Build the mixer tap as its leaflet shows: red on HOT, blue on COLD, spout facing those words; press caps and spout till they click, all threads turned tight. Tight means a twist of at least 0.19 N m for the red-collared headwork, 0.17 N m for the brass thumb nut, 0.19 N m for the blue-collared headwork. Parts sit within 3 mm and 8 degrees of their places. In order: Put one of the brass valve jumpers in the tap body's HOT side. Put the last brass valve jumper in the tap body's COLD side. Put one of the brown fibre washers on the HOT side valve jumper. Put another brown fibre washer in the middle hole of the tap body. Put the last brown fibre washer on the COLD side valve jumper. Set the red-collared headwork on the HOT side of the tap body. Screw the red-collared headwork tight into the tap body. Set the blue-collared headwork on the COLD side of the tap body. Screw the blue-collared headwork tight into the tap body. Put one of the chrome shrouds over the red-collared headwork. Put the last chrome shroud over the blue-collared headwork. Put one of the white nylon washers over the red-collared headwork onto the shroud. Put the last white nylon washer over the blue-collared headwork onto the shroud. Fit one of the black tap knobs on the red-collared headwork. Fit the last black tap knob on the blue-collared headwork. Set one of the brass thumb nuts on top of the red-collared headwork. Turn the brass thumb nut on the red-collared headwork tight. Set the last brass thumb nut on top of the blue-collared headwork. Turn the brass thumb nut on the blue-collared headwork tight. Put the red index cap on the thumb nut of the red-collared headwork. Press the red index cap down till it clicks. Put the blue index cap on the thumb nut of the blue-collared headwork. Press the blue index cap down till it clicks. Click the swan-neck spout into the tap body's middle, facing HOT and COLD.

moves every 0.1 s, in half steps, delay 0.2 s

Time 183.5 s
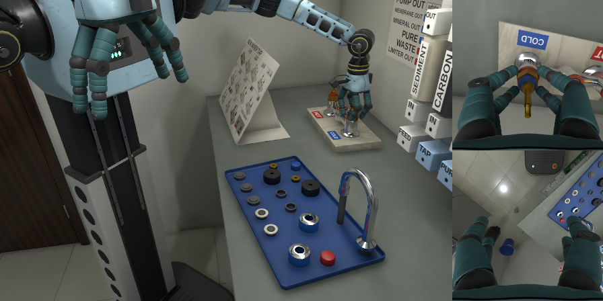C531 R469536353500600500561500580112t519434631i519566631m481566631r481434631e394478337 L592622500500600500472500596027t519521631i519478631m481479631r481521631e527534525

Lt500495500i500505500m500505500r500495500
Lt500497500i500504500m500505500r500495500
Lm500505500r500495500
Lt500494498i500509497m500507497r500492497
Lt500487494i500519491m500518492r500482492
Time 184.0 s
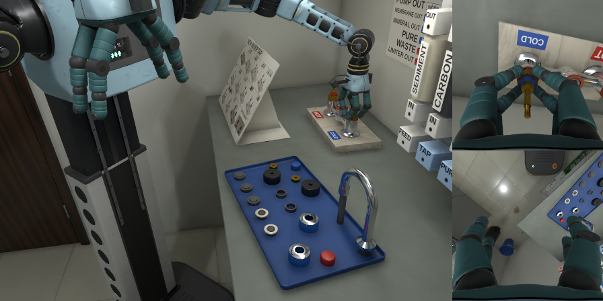C531 R469536353500600500561500580112t519434631i519566631m481566631r481434631e394478337 L592622500500600500473500596010t519513631i519487631m481485631r481515631e527534525

Lt500485493i500523488m500521489r500479489
L498498501500524500500t500488494i500519490m500517491r500483491
L496498499500566500500t499492496i500515492m500513493r500486493
L496498499500606500500t499494497i500513494m500511495r500489495
L496498499500632500500t499494498i500512495m500510496
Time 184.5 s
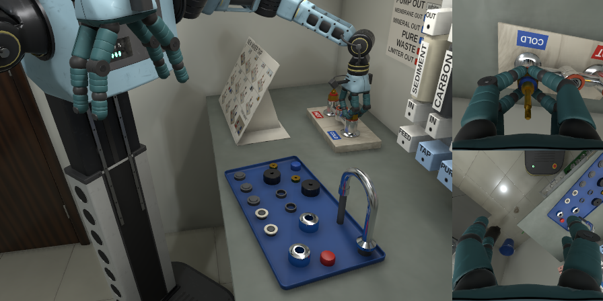C531 R469536353500600500561500580112t519434631i519566631m481566631r481434631e394478337 L592622500500600500478500597000t519508629i519491630m481491629r481510629e527534525

L496498499500642500500t499493497i500514493m500511495r500488494
L498498501500646500500t499491496i500515492m500513493r500486493
L498498499500646500500i500517492m500514493r500485493
L498498499500648500500i500516492r500486493
L498498499500648500500i500515492m500513494
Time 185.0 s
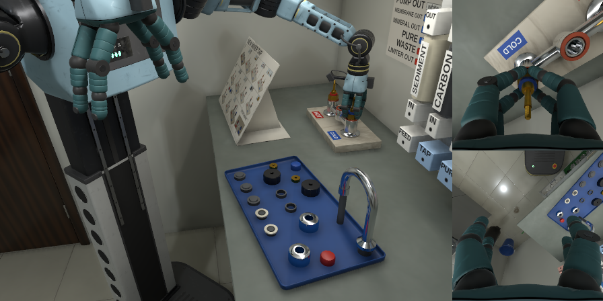C531 R469536353500600500561500580112t519434631i519566631m481566631r481434631e394478337 L592622500500600500561500579000t519508629i519491630m481490629r481510629e527535525

L498498499500648500500
L496498499500646500500
L496498499498646499500
L496498499498648499500
L496498499498648499500
